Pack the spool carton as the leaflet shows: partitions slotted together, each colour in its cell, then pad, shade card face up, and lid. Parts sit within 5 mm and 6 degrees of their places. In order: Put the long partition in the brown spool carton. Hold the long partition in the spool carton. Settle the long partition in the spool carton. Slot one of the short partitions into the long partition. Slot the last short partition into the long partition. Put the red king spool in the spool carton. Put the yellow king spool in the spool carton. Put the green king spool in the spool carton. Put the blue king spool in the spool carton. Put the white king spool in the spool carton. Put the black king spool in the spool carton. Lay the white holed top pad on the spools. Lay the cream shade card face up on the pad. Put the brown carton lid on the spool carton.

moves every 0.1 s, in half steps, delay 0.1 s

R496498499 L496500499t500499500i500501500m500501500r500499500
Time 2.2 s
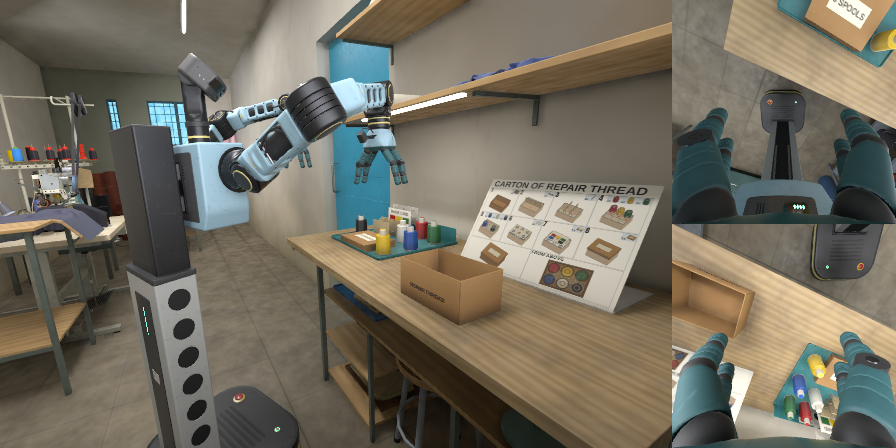C512 R529515466500600500423500564112t519434631i519566631m481566631r481434631e490477402 L458503550500600500577500436112t519566631i519434631m481434631r481566631e385462570

Lt500488500i500512500m500512500r500488500
L491498498
L487498499500498500500t500489500i500511500m500511500r500489500
L481498497t500489500i500511500m500511500r500489500
L474500496499496498500t500489500i500511500m500511500r500489500
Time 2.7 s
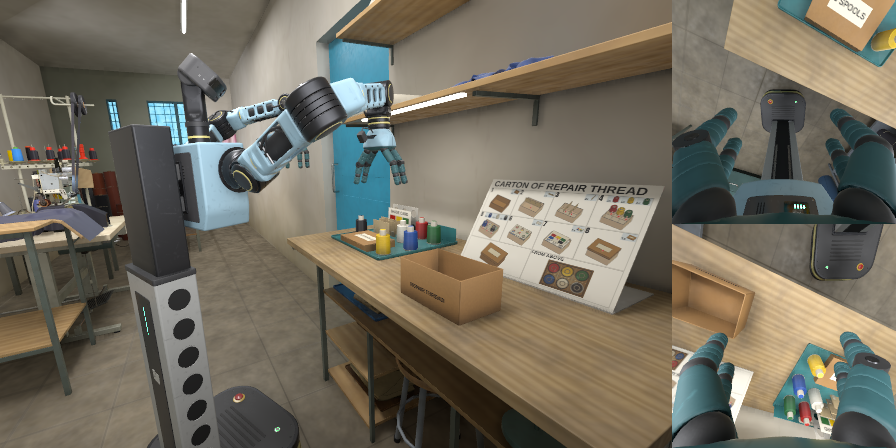C512 R529515466500600500423500564112t519434631i519566631m481566631r481434631e490477402 L457503550500600500577500436094t519554631i519445631m481445631r481555631e384462570

L472500497t500489500i500511500m500511500r500489500
L472500497500496500500t500489500i500511500m500511500r500489500
L472500497500496500500t500489500i500511500m500511500r500489500
L474500495t500489500i500511500m500511500r500489500
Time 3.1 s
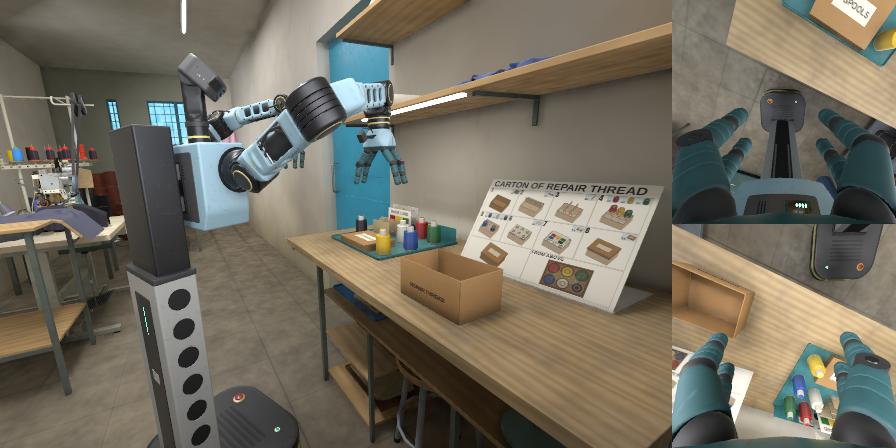C512 R529515466500600500423500564112t519434631i519566631m481566631r481434631e490477402 L453503550500600500578500438066t519540631i519458631m481458631r481542631e380461572

L474500495500496500500t500488500i500511500m500511500r500489500
L472500497t500488500i500512500m500512500r500488500
L472500497500496500500t500487500i500512500m500512500r500488500
L472500497t500487499i500513499m500513499r500487499
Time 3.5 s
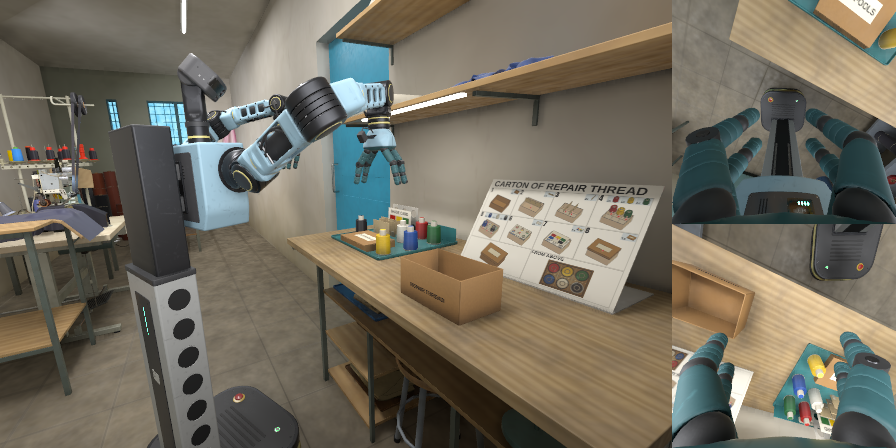C512 R529515466500600500423500564112t519434631i519566631m481566631r481434631e490477402 L449503549501600500580500439039t519526632i519470632m481470632r481530632e376461574

L472500495500496500500t500488499i500513499m500513499r500487499
L472500495t500494500i500513500m500513500r500487500
L472500497500496500500t500495500i500505500m500505500r500495500
L472500497500496500500i500505500m500505500r500495500
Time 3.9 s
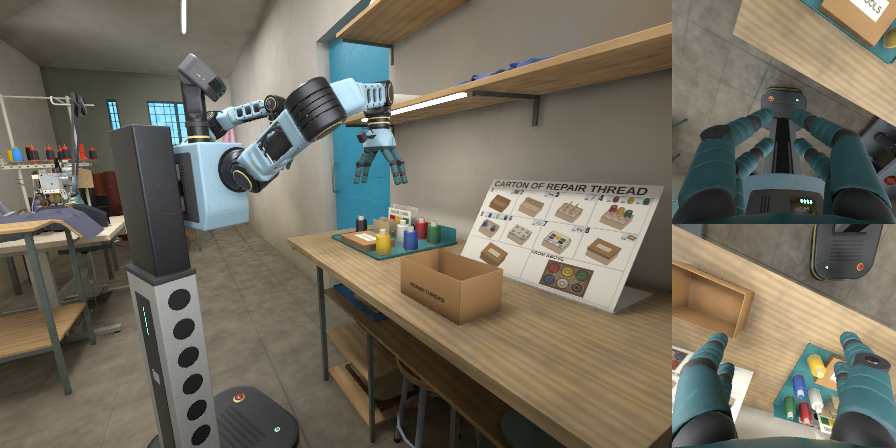C512 R529515466500600500423500564112t519434631i519566631m481566631r481434631e490477402 L445503548501600500581499441013t519514631i519485631m481485631r481515631e373461575

L472500497t500497499i500504498m500504498r500496498
L472500497500496500500t500494497i500510496m500510496r500490496
L472500495t500498499i500504499m500504499r500496499
L472500497500496500500t500496499i500507498m500507498r500493498
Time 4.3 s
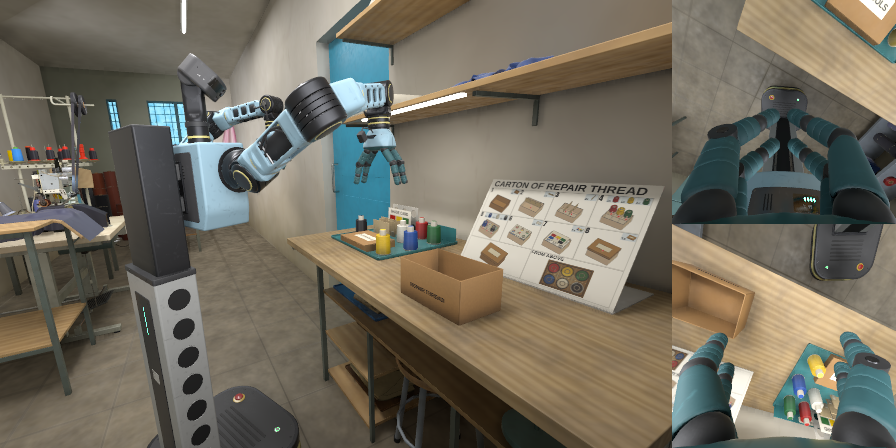C512 R529515466500600500423500564112t519434631i519566631m481566631r481434631e490477402 L441504548501600500582499443002t519509629i519491629m481491629r481509629e369461576

L474500495t500495499i500508497m500508497r500492497
L476498496500496500500t500503502i500496502m500496502r500504502
L481498497
Lm500495502r500505502
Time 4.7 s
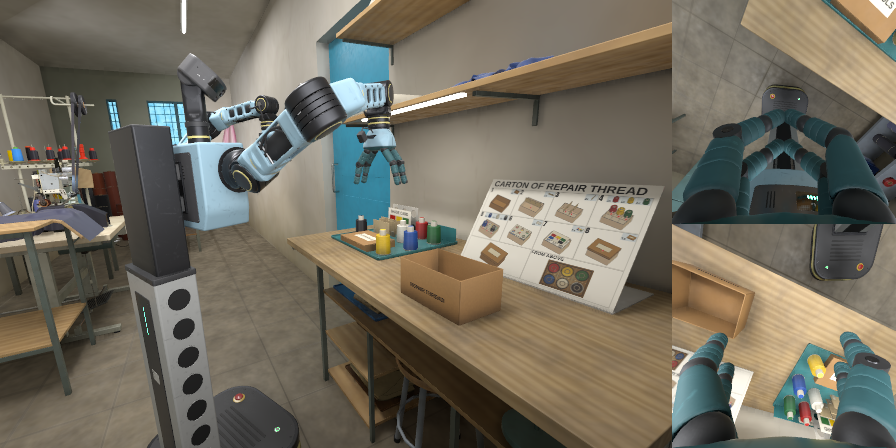C512 R529515466500600500423500564112t519434631i519566631m481566631r481434631e490477402 L437504547501600500583499444000t519508630i519493629m481492629r481508629e366461576

L492500500
Lt500501500
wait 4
L496498499
L494498500
hold
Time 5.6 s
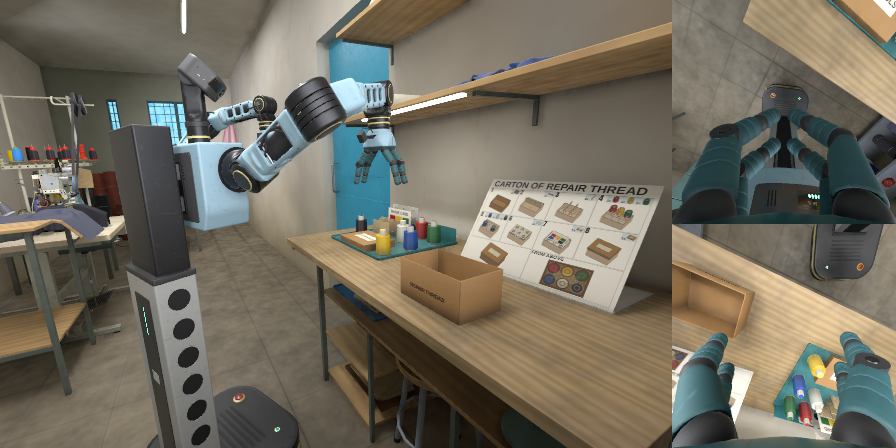C512 R529515466500600500423500564112t519434631i519566631m481566631r481434631e490477402 L436504547501600500583499445007t519512631i519489631m481489631r481511631e366461577

hold
hold
hold
L499498504499498498500
L510494522496492491500
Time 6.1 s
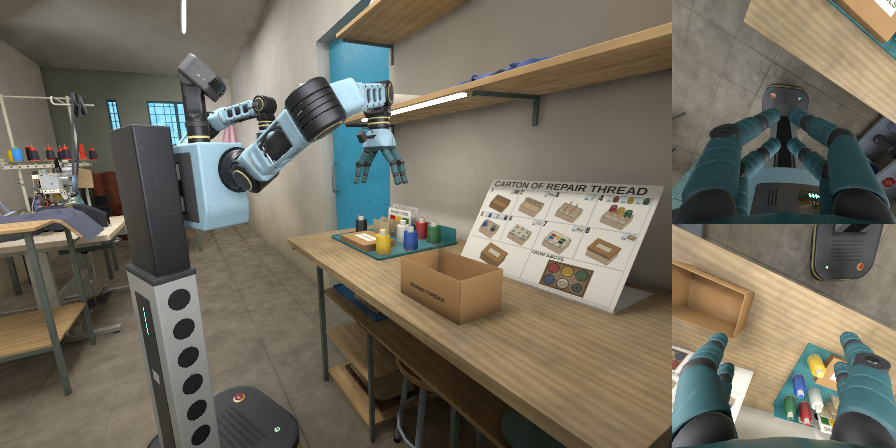C512 R529515466500600500423500564112t519434631i519566631m481566631r481434631e490477402 L436504548501600500583499445007t519512631i519489631m481489631r481511631e365461577

L526490559489480480500e484532527
L541488615480462470500e473564546
L542496683473438462500e459596563
L522520755470414458500e441620565
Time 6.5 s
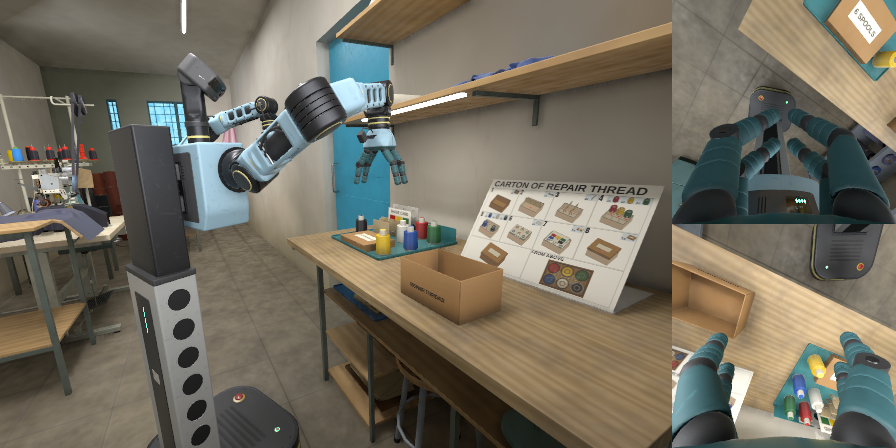C512 R529515466500600500423500564112t519434631i519566631m481566631r481434631e490477402 L441502558512599494589486457007t519512631i519489631m481489631r481511631e363465580

L474562817473392462500e420636558
L402614859478376473500e402642543
L318664869485364490500e385638520
L236698841490362509500e384622500
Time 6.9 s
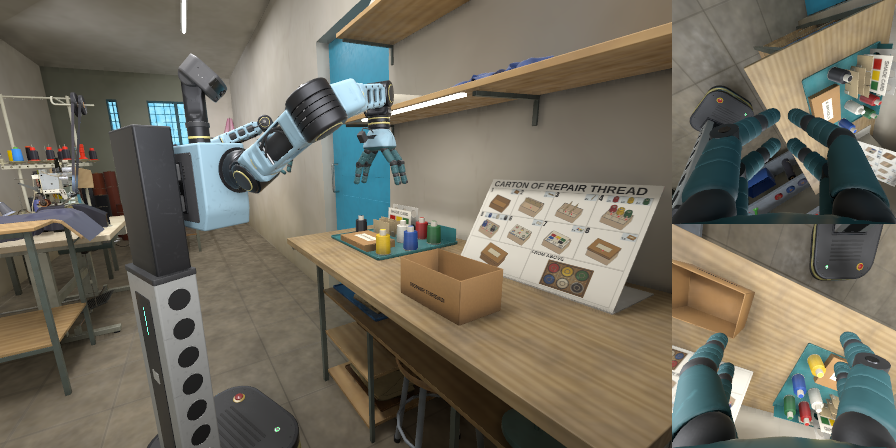C512 R529515466500600500423500564112t519434631i519566631m481566631r481434631e490477402 L434516617537593495590465526007t519512631i519489631m481489631r481511631e348492591

Re503500503 L175706780496368524500e383598479
L153688707500384533500e394572468
L178646635503404536500e413548467
L243600576505430534500e434528470
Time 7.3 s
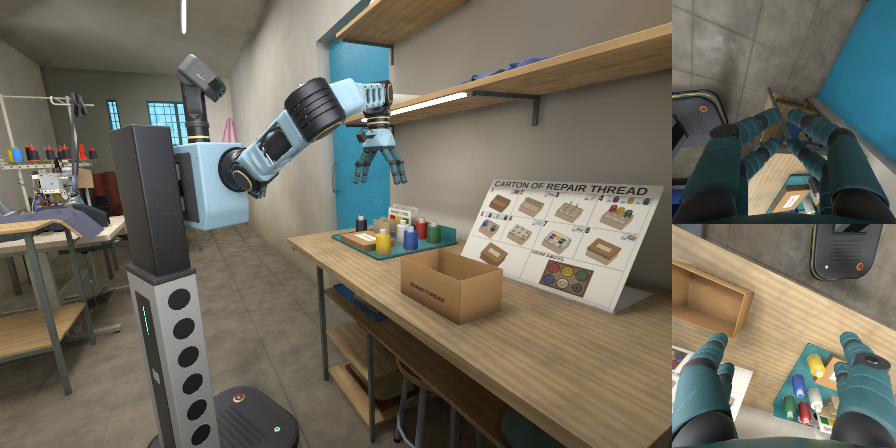C512 R528515467500600500423500564112t519434631i519566631m481566631r481434631e490478402 L388545656524596511561476576007t519512631i519489631m481489631r481511631e333504589

L334556536504456524500
L417524514
hold
L494500500501498504500
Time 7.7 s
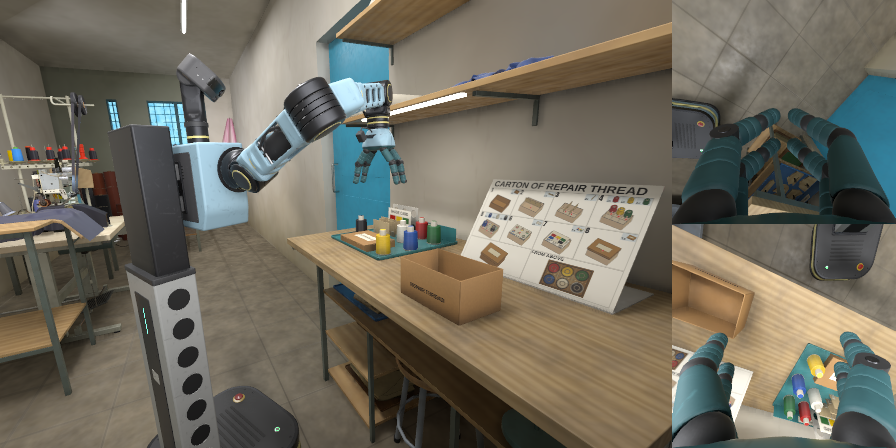C512 R528515466500600500423500564112t519434631i519566631m481566631r481434631e490477402 L361555663509598516543481589007t519512631i519489631m481489631r481511631e325507585

hold
hold
hold
R499500498
hold
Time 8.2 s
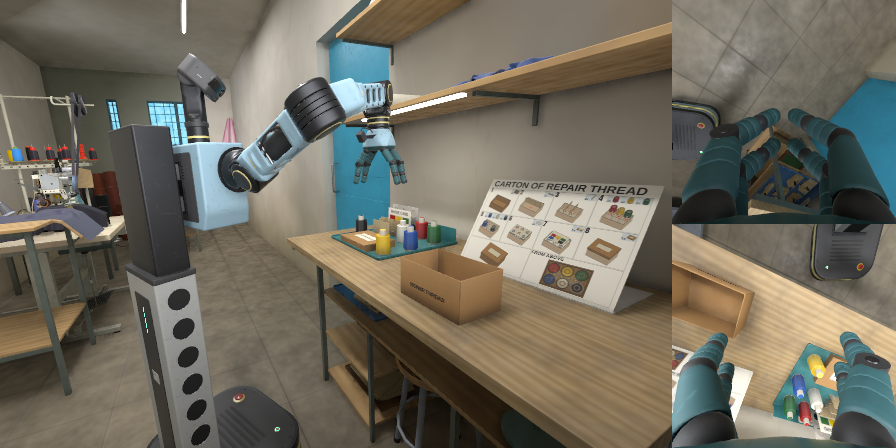C512 R528515467500600500423500564112t519434631i519566631m481566631r481434631e490477402 L360555663508598516543482589007t519512631i519489631m481489631r481511631e325507585

L501498496
hold
L501498496
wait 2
B501499498
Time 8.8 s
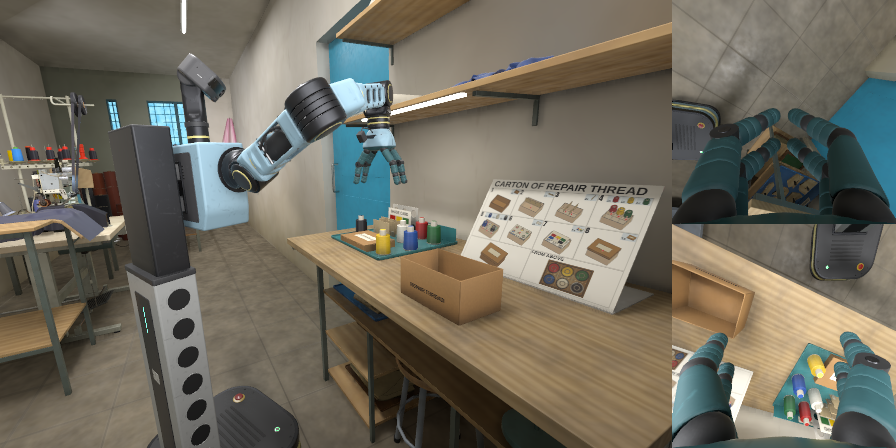C512 R529515467500600500423500564112t519434631i519566631m481566631r481434631e491477402 L361555663508598516543482589007t519512631i519489631m481489631r481511631e324507585

B504493491
B509483479
B514472466
B518463454
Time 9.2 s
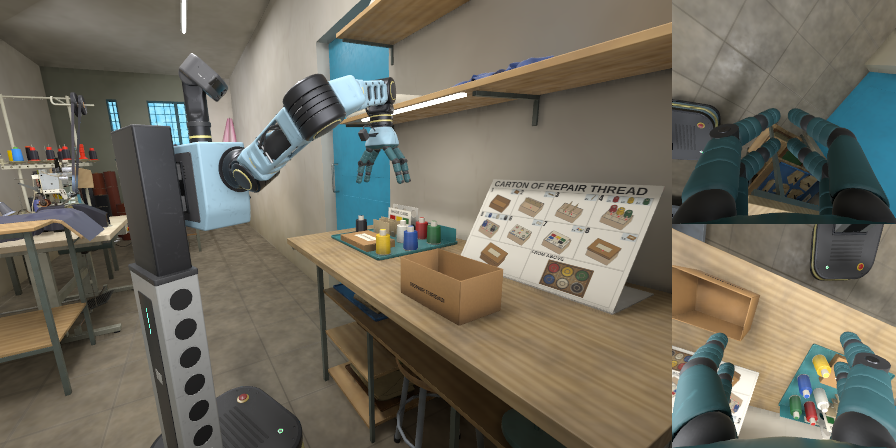C512 R532514461501600500426501567112t519434631i519566631m481566631r481434631e492477399 L372555664509598516546482587007t519512631i519489631m481489631r481511631e331507586

B522455444
B525447435
B527441428
B528438423
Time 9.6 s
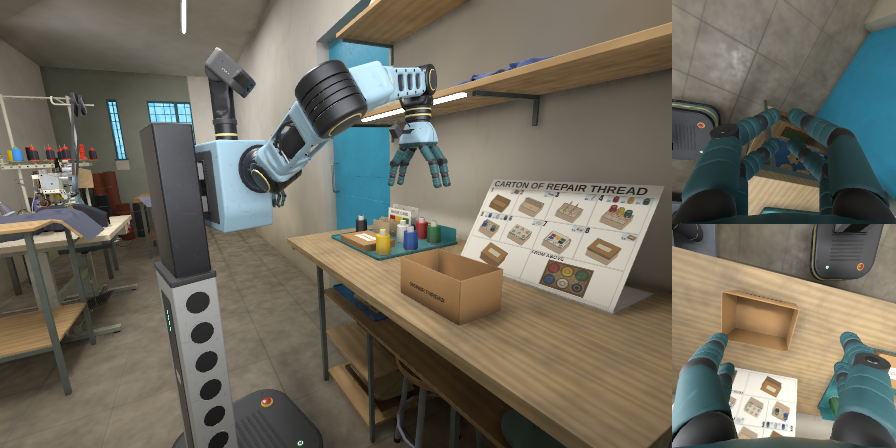C512 R552515426500600500440500580112t519434631i519566631m481566631r481434631e500478372 L433555656511598514562482577007t519512631i519489631m481489631r481511631e380507588

B529436421
B529436421
B528437423
B527441427
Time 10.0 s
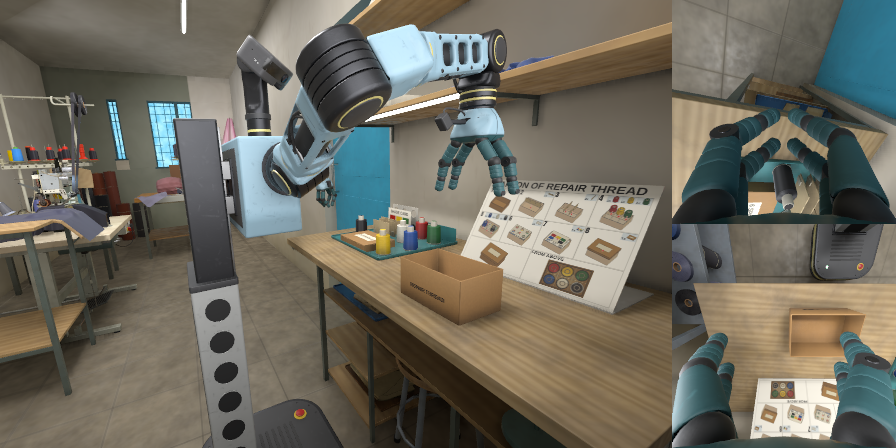C512 R565515383500600500459500591112t519434631i519566631m481566631r481434631e502477341 L501555633514598511577482561007t519512631i519489631m481489631r481511631e433507578

B525447434
B522455443
B518463453
B514472464
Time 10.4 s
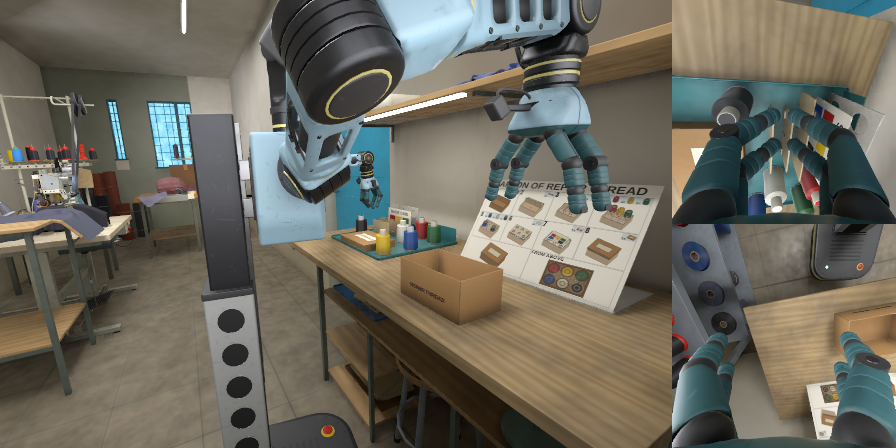C512 R568515348500600501475499597112t519434631i519566631m481566631r481434631e499477319 L547554606516598509586482547007t519512631i519489631m481489631r481511631e471507564

B509482477
B504492490
hold
hold
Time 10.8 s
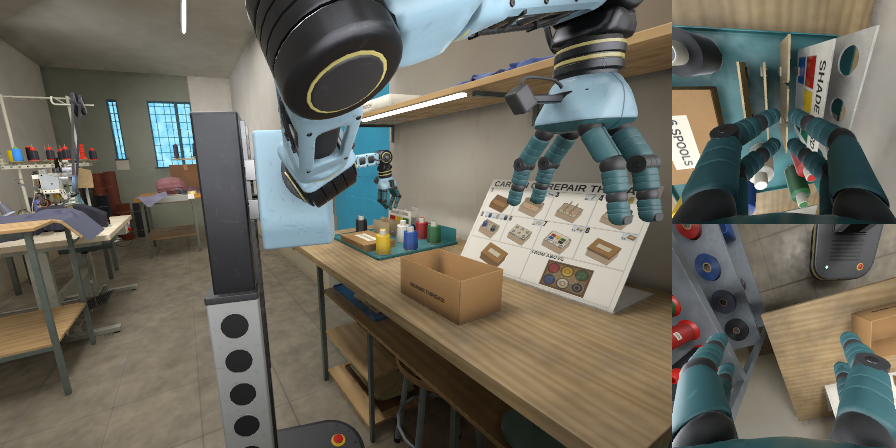C512 R567515340500600500479500598112t519434631i519566631m481566631r481434631e497477313 L557554598516598508588482543007t519512631i519489631m481489631r481511631e480507559

hold
hold
hold
hold
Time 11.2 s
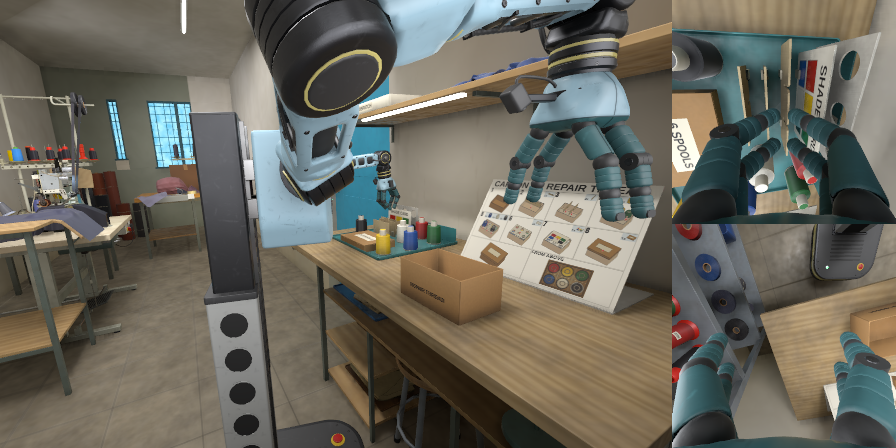C512 R567515340500600500479500598112t519434631i519566631m481566631r481434631e498477313 L557555598516598508588482543007t519512631i519489631m481489631r481511631e480507559

hold
hold
L506516507
L513534511
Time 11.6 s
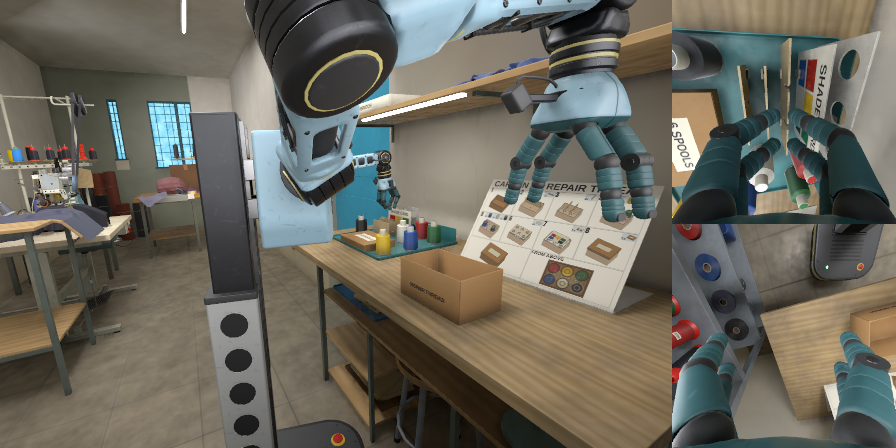C512 R567515340500600500479500598112t519434631i519566631m481566631r481434631e498477313 L557555599516598508588482543007t519512631i519489631m481489631r481511631e480507559

L518550512
L515556509
L510546506
L505534503
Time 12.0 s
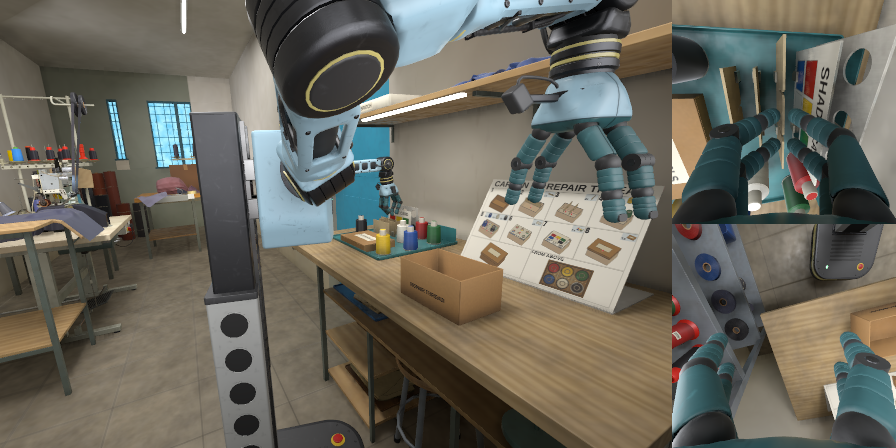C512 R567515340500600500479500598112t519434631i519566631m481566631r481434631e498477313 L560563600516598508588482543007t519512631i519488631m481489631r481511631e484509558

hold
L499508498
hold
hold
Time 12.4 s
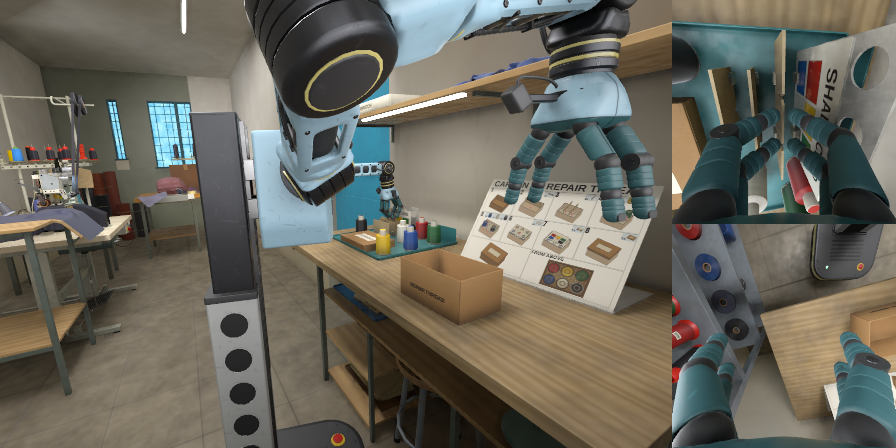C512 R567515340500600500479500598112t519434631i519566631m481566631r481434631e498477313 L560566601516598508588482543007t519512631i519488631m481489631r481511631e485511558

hold
L498502499
L498508499
L498516499500502500500
L498524499
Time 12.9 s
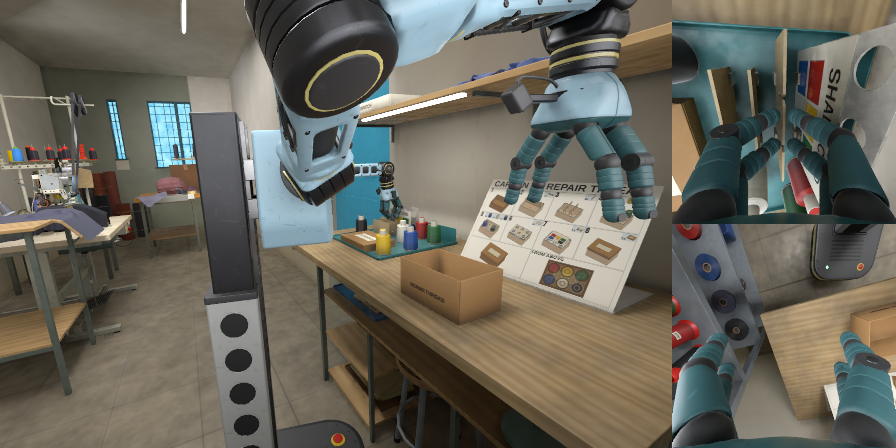C512 R567515340500600500479500598112t519434631i519566631m481566631r481434631e498477313 L560568601516598508588482543007t519512631i519488631m481489631r481511631e485511558

L499524498
L499520498
hold
hold
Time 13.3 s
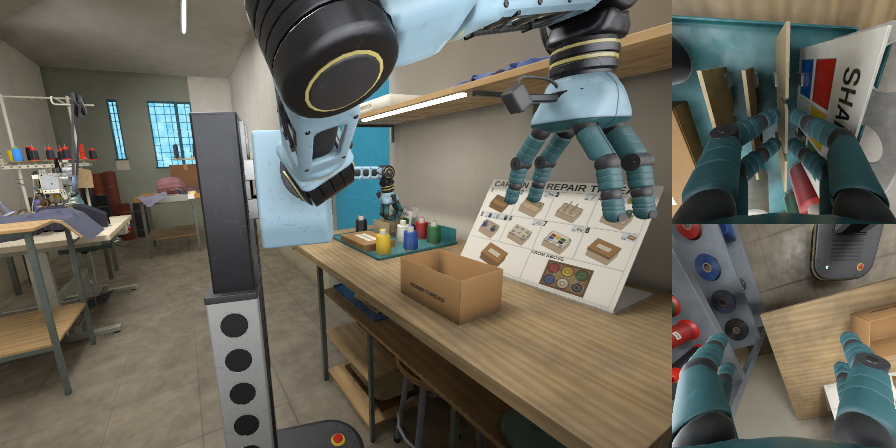C512 R567515340500600500479500598112t519434631i519566631m481566631r481434631e498477313 L560571600516598508589482543007t519512631i519489631m481489631r481511631e485512558

L498500501
Lt500495500i500505500m500504500r500496500
hold
Lt500495500i500505500m500504500r500496500
Lt500499500i500501500m500505500r500495500
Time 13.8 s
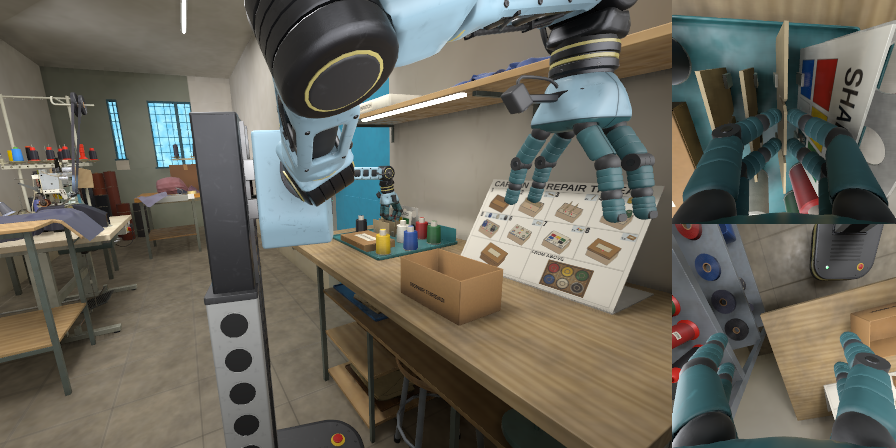C512 R567515340500600500479500598112t519434631i519566631m481566631r481434631e498477313 L560571601516598508589482543001t519508631i519491631m481491631r481509631e485512558

Lt500496498i500506497m500505498r500495498
Lt500489495i500516492m500514493r500486493
Lt500484491i500524486m500522486r500478486
Lt500483491i500525486m500524486r500477486
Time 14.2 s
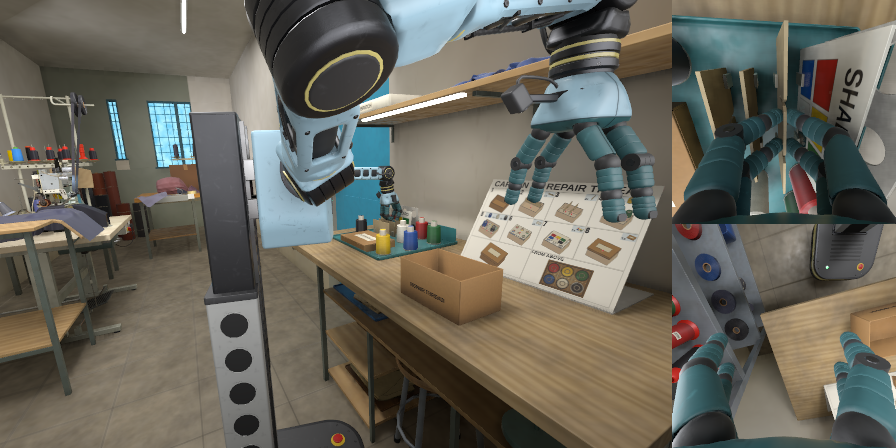C512 R567515340500600500479500598112t519434631i519566631m481566631r481434631e498477313 L560571601516598508589482543000t519507631i519493631m481493631r481507631e485512558

L498496499t500484491i500524486m500523486
L498490499
L498482499
L497464497500500500500
L496444491499500502500
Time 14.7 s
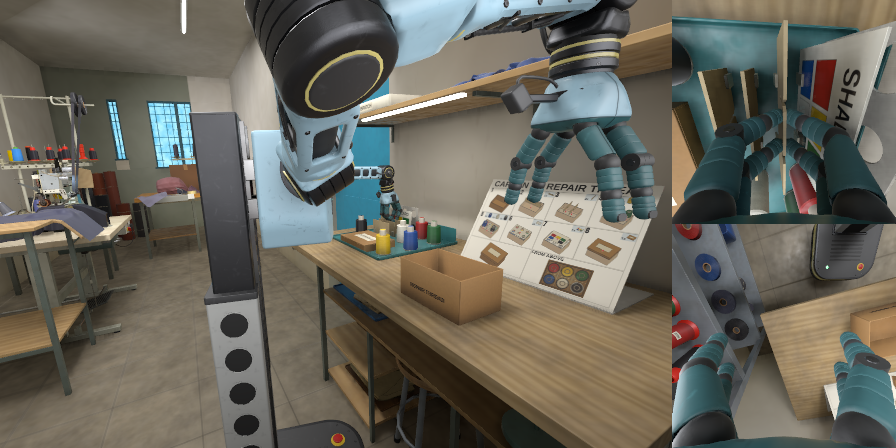C512 R567515340500600500479500598112t519434631i519566631m481566631r481434631e498477313 L560570601516598508589482543000t519506630i519493631m481493630r481506630e485512558

L494416477495502512500
L492394463491502519500
L492388444490504523500
L493396427489504521500
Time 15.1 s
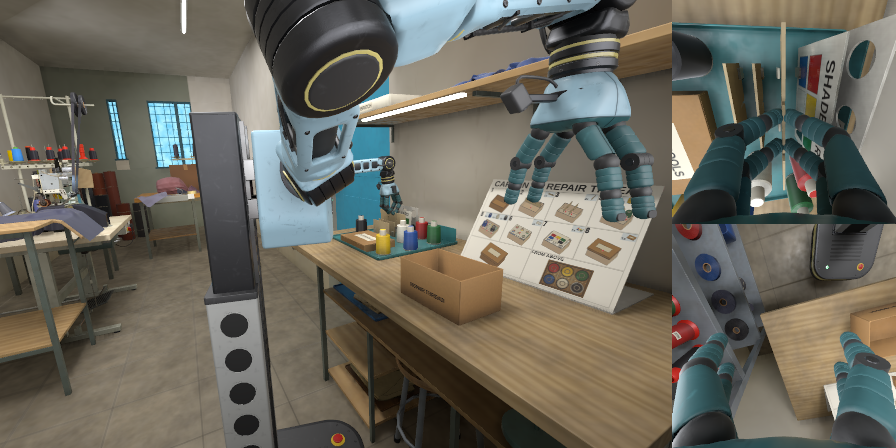C512 R567515340500600500479500598112t519434631i519566631m481566631r481434631e498477313 L559559598512599506590487542000t519506630i519493631m481493630r481507630e486508558

L496424406492506517500
L499452385493506512500
L502476367496508507500
L503490356497510505500
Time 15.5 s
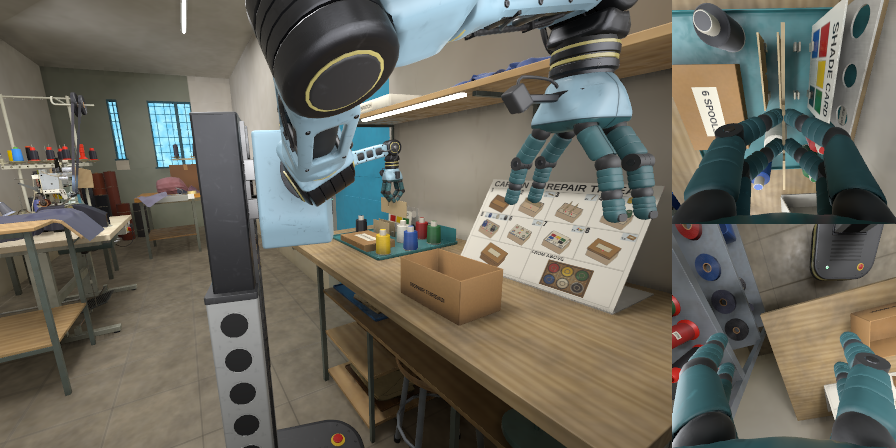C512 R567515340500600500479500598112t519434631i519566631m481566631r481434631e498477313 L559544581502600501592498540000t519506630i519493631m481493630r481507630e486505558

L504496352499510502500
L504500350496510501500
L504500350496510501500
L504500350496508501500e521502494
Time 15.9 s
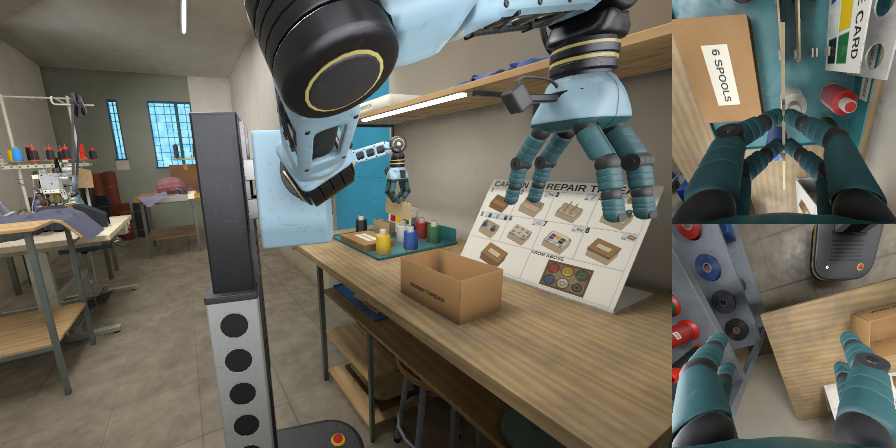C512 R567515340500600500479500598112t519434631i519566631m481566631r481434631e498477313 L560543558501600501594499535000t519506630i519493631m481493630r481507630e485506558

L504498350498508501500e531496492
L503498348e540500487
L503500348498504501500e551506482
L503500348496504501500e564508475
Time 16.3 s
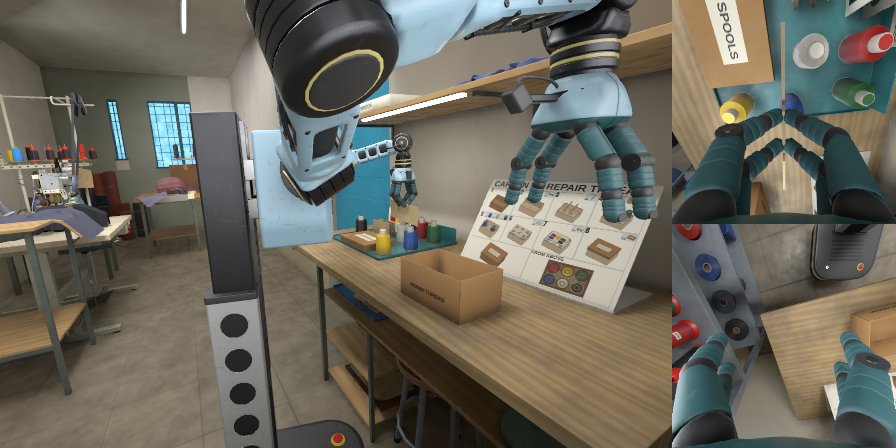C512 R567515340500600500479500598112t519434631i519566631m481566631r481434631e498477313 L560543536501600501595499531000t519506630i519493631m481493630r481507630e489506557

L502500351e570506469
L502500351496504501500t500486492e573506464
L502500351498504501500e583502453
L501502349498506501500e585498447
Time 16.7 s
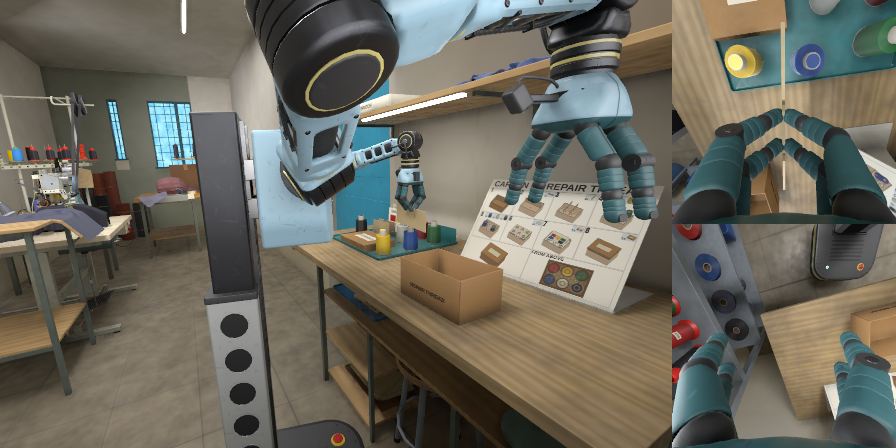C512 R567515340500600500479500598112t519434631i519566631m481566631r481434631e498477313 L561543512501600501596499529000t519506630i519493631m481493630r481507630e499507553

L502502351498506501500e584488441
L502502351498506501500e584482432
L504502352
L504502350498504501500
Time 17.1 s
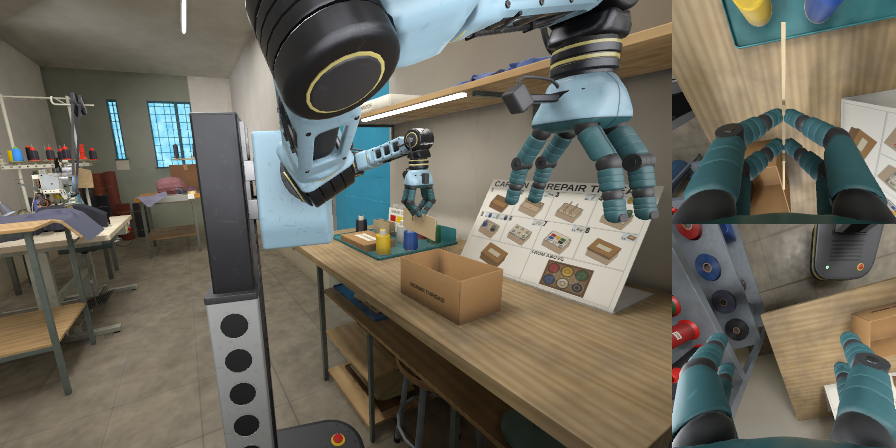C512 R567515340500600500479500598112t519434631i519566631m481566631r481434631e498477313 L562544484500600501597500526000t519506630i519493631m481493630r481507630e516505540

L502502351498506501500
L502502351
L502502352498506499500
L502502352
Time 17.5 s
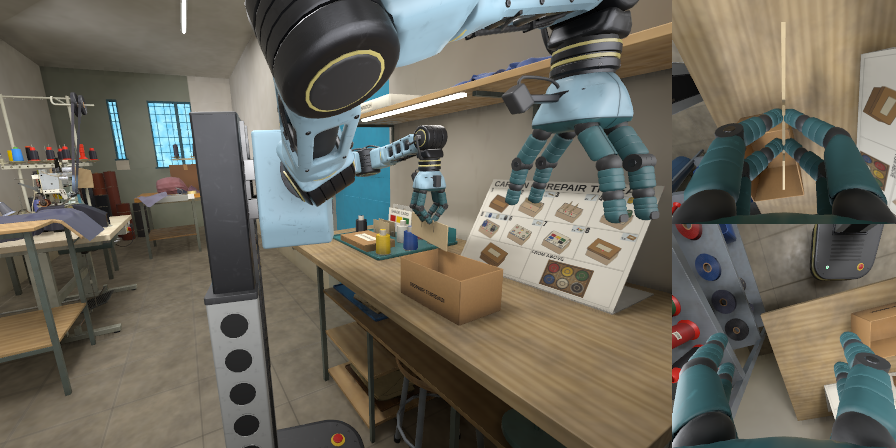C512 R567515340500600500479500598112t519434631i519566631m481566631r481434631e498477313 L563544459499600501597500523000t519506630i519493631m481493630r481507630e529504523

L502502352498506499500
L502502359
L502502382499504498500
L500500413
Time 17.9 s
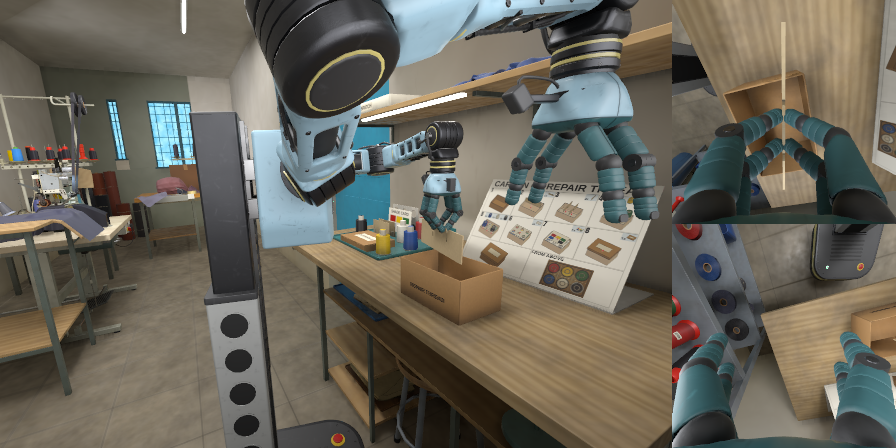C512 R567515340500600500479500598112t519434631i519566631m481566631r481434631e498477313 L564544435499600501598501521000t519506630i519493631m481493630r481507630e535502503

L497500451497502497500
L496500478
hold
Lt500486493i500524485r500477486
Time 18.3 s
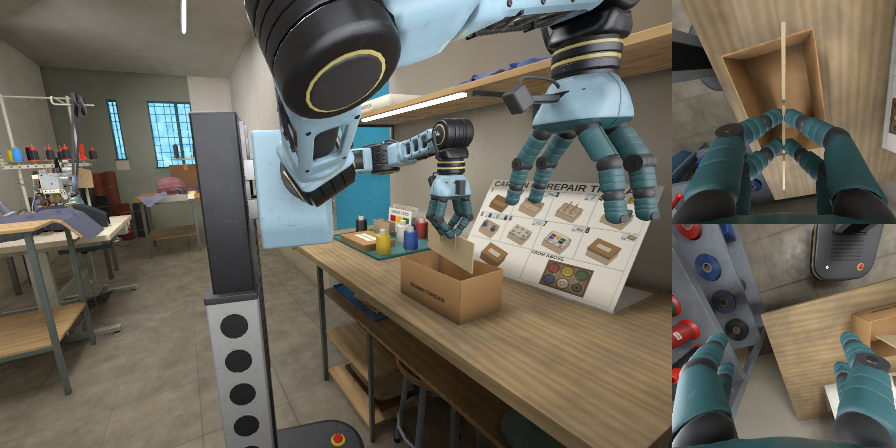C512 R567515340500600500479500598112t519434631i519566631m481566631r481434631e498477313 L564545427500600500598500520000t519506630i519493631m481493630r481507630e536502497

hold
hold
L498498501
hold
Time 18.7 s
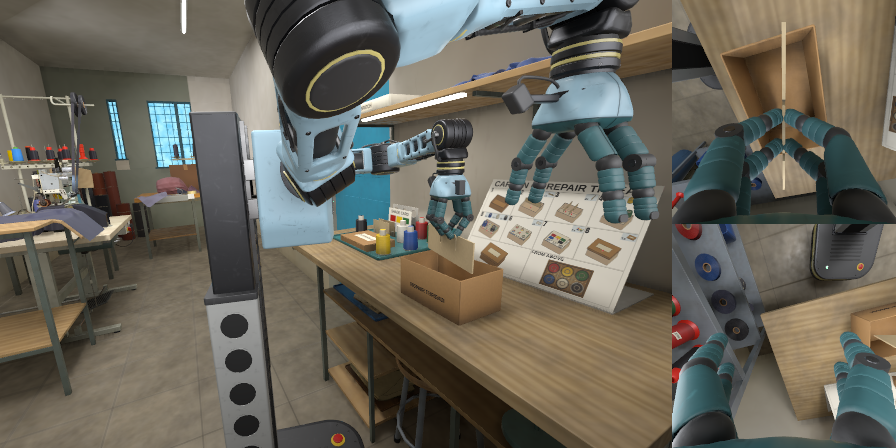C512 R567515340500600500479500598112t519434631i519566631m481566631r481434631e498477313 L564545426500600500598500520000t519506630i519493630m481493630r481506630e536502497

L499498502
hold
L497500505498500499500
L497504505
L497516505
L499528504
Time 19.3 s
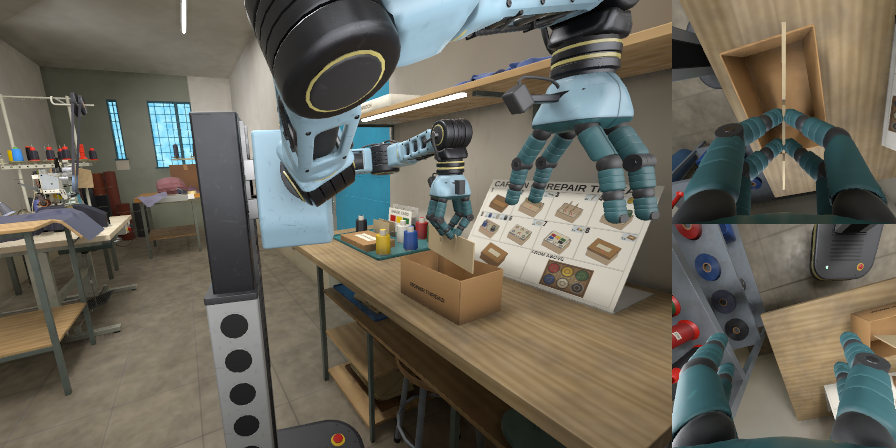C512 R567515340500600500479500598112t519434631i519566631m481566631r481434631e498477313 L564545427501600499598499520000t519506630i519493630m481493630r481506630e536502498

L499542502500488500500
L499550502500476500500
L496556501500464500500
L496560501499462498500
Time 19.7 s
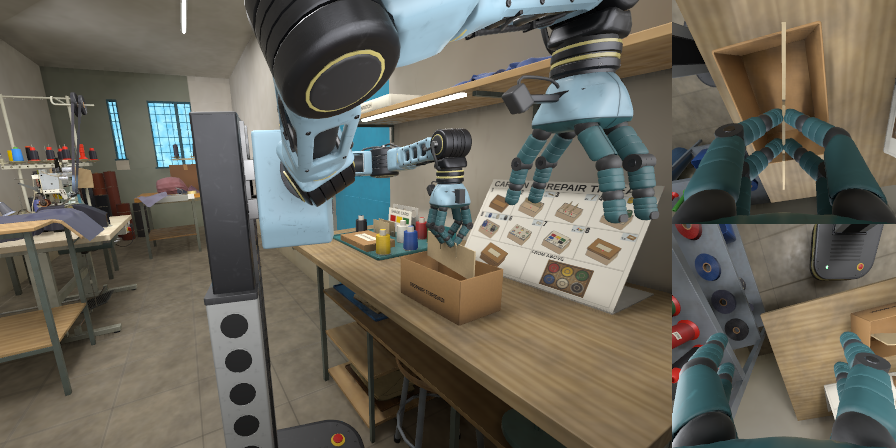C512 R567515340500600500479500598112t519434631i519566631m481566631r481434631e498477313 L564551427501600499597499525000t519506630i519493630m481493630r481506630e536505499

L496566501499468498500
L497570503499480498500
L497568503498490501500
L497560503
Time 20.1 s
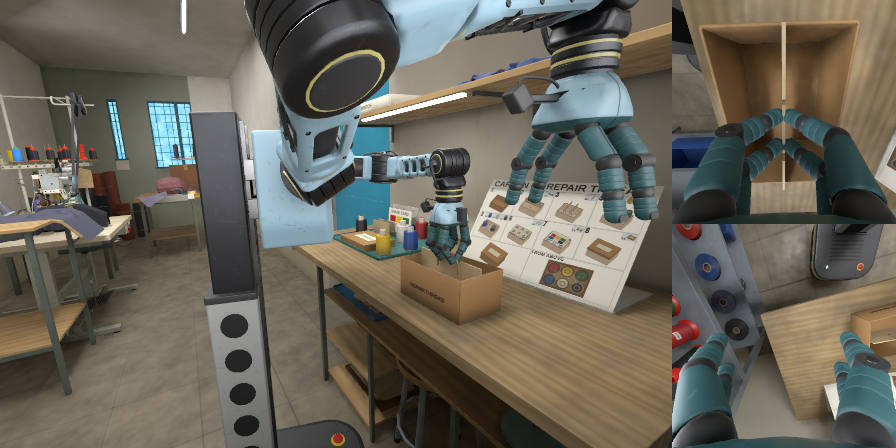C512 R567515340500600500479500598112t519434631i519566631m481566631r481434631e498477313 L564563427502600499590499543000t519506630i519493630m481493630r481506630e535511499

L496544501
L498528501t500487494m500523486
L498514501
L498506501
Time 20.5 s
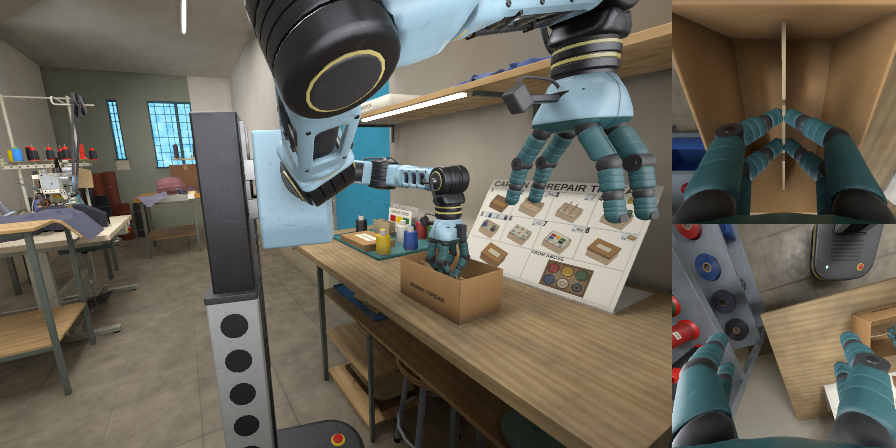C512 R567515340500600500479500598112t519434631i519566631m481566631r481434631e498477313 L564570427501600499590500544000t519506630i519493630m481493630r481506630e535514499

hold
Lt500490495i500519490m500518490r500482490
L499504502t500496498i500507497m500506497r500494497
Lt500501500i500499500m500499500r500501500
Lt500501500i500498500m500498500r500501500
Li500499500m500499500
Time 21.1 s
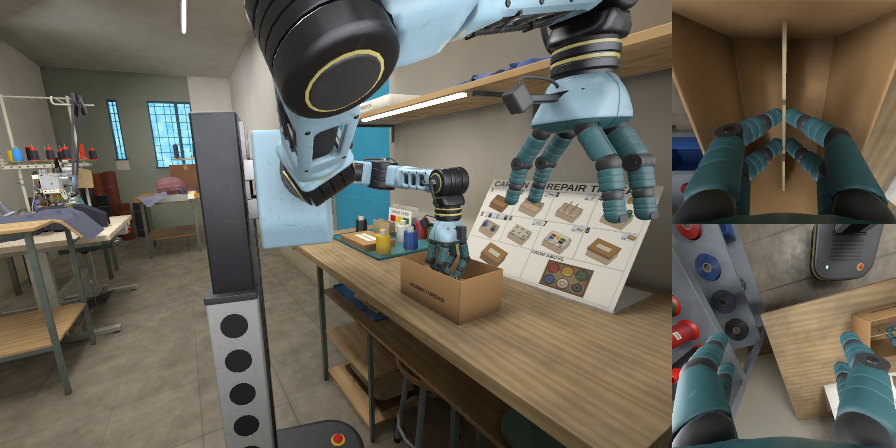C512 R567515340500600500479500598112t519434631i519566631m481566631r481434631e498477313 L564571427501600498590500544000t519508630i519492631m481492630r481508630e535514499

Lt500501500r500501500
Li500500499m500500499
L496498501t500501500
Lt500501500i500499500m500499500r500501500
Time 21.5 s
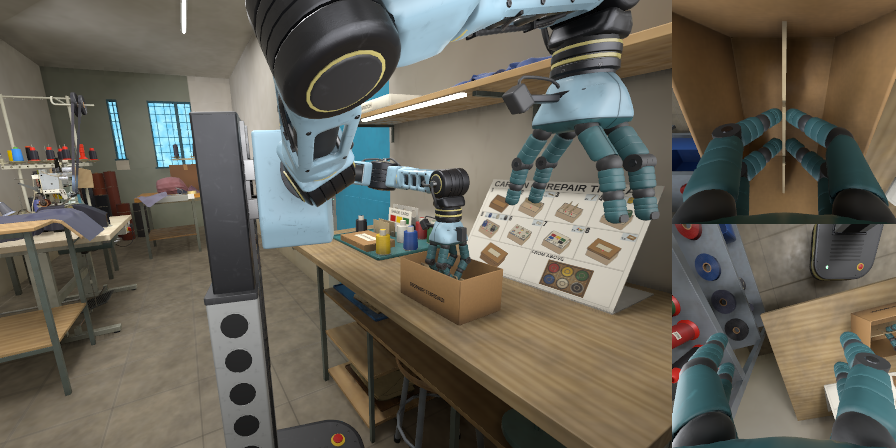C512 R567515340500600500479500598112t519434631i519566631m481566631r481434631e498477313 L564571427501600498590500544003t519509631i519491630m481491630r481509631e535514499

hold
Li500499500
Lt500501500i500499500m500499500r500501500
Lt500503500i500497500m500497500r500503500
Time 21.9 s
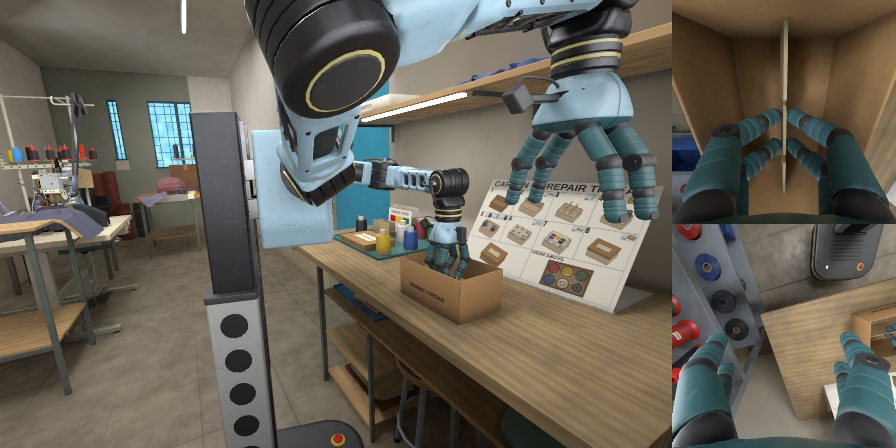C512 R567515340500600500479500598112t519434631i519566631m481566631r481434631e498477313 L564571427501600499590500544004t519510631i519490631m481490630r481510631e535514499

hold
Lt500503500r500503500
Lm500498500
Lm500499500
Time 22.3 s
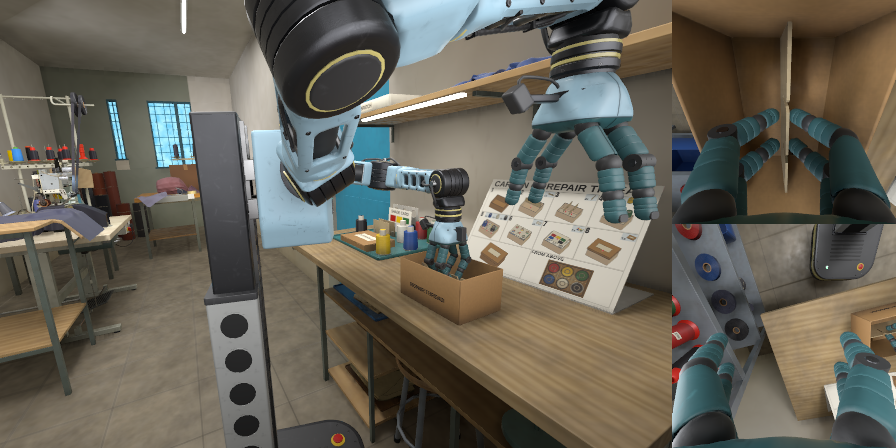C512 R567515340500600500479500598112t519434631i519566631m481566631r481434631e498477313 L564571427501600498590500544010t519513631i519487631m481487630r481513631e535514499

Lm500499500
Lm500499500
Lm500500501
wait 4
L497500505
hold
